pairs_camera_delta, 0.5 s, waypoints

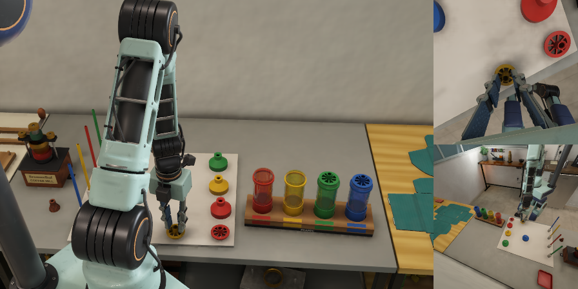R -113 210 1327, 3 77 63, 94 20 -28, 27. Base. Camera 1058, -3 -77 -64

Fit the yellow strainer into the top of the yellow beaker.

position x=+1 y=+7 z=+6 rotation rx=+0.1 ry=+0.1 rz=+0.0
